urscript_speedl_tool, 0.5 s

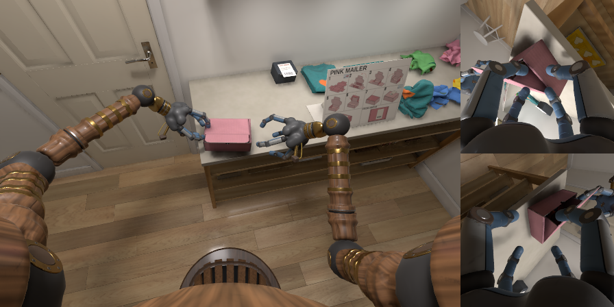R 165 743 534, -68 68 29, -33 -63 71, 106, tips 0 -63 179, 63 0 179, 0 63 179, -63 0 179. L -132 765 603, 69 72 -1, -71 69 -12, 57, tips 0 39 179, 39 0 179, 0 -38 179, -38 0 179. Base. Head 0 58. Camera 1679, 0 85 53, 100 0 0

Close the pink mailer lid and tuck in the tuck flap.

speedl(in_tool([-0.059, 0.129, -0.012, 0.32, 0.13, -0.35]), a=5) # right
rq_move(116) # right
set_thumb([0.000, 0.000, 0.000]) # right
set_index([0.000, 0.000, 0.000]) # right
set_middle([0.000, 0.000, 0.000]) # right
set_ring([0.000, 0.000, 0.000]) # right
speedl(in_tool([0.000, 0.000, 0.000, 0.00, 0.00, 0.00]), a=5) # left
rq_move(179) # left
set_thumb([0.000, 0.000, 0.000]) # left
set_index([0.000, 0.000, 0.000]) # left
set_middle([0.000, -0.002, 0.001]) # left
set_ring([0.000, 0.000, 0.000]) # left
set_base([0.000, 0.000, 0.000])
set_head([0.00, 0.00])
